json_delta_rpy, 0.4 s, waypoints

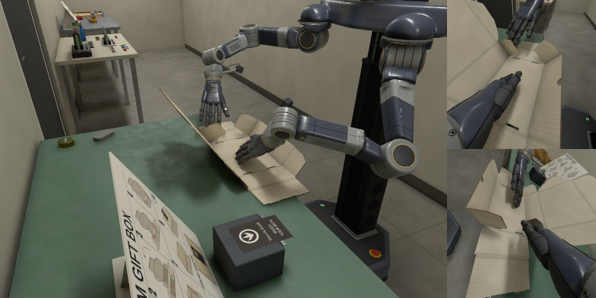R 492 -208 837, -3 -7 -100, 42 91 -8, 30, tips 56 104 75, 27 144 96, 3 153 103, -17 142 101, -40 123 85. L 423 78 802, -51 -22 -83, -61 78 16, 30, tips 56 -104 74, 27 -144 97, 4 -154 102, -18 -146 96, -40 -123 85. Base. Camera 900 876 1328, -33 -82 -48, -93 38 -2

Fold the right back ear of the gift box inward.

{"right": {"position": {"x": -8.4, "y": 61.5, "z": 1.2}, "rotation": {"roll": -9.5, "pitch": 4.7, "yaw": -14.4}, "thumb": {"thumb_x": 0.0, "thumb_y": 0.1, "thumb_z": -0.2}, "index": {"index_x": 0.0, "index_y": -1.0, "index_z": 0.0}, "middle": {"middle_x": 2.0, "middle_y": 1.2, "middle_z": -2.2}, "ring": {"ring_x": -0.3, "ring_y": 2.5, "ring_z": -4.4}, "little": {"little_x": -0.1, "little_y": 0.0, "little_z": 0.0}}, "left": {"position": {"x": -6.2, "y": 3.9, "z": -11.8}, "rotation": {"roll": 3.2, "pitch": 5.0, "yaw": 0.3}, "thumb": {"thumb_x": 0.0, "thumb_y": -0.1, "thumb_z": -0.1}, "index": {"index_x": -0.7, "index_y": 0.2, "index_z": -0.1}, "middle": {"middle_x": -0.1, "middle_y": 0.9, "middle_z": 0.1}, "ring": {"ring_x": -11.0, "ring_y": 29.7, "ring_z": 21.6}, "little": {"little_x": 1.0, "little_y": 0.0, "little_z": 0.0}}, "base": {"forward": -0.1, "left": 0.0, "turn_left": 0.0}}
